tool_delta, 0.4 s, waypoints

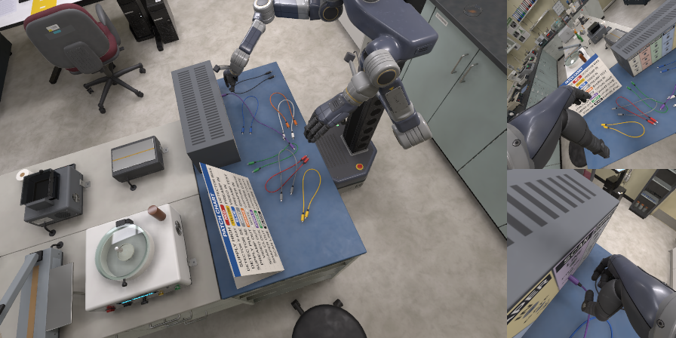R -255 1066 1019, -13 95 -28, -44 20 87, 11, tips 18 29 106, 18 66 108, 7 43 74, -10 40 66, -21 39 60. L 132 734 512, 0 100 0, 96 0 27, 96, tips 15 12 123, 21 -106 124, 4 -106 125, -13 -107 122, -28 -104 102. Base. Camera 1994, -11 88 46, 99 12 0

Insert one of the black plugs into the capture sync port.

R462507480511489441501t500500500i500501500m500500500r500500500l500500500 L500500500500500500500 B500500500
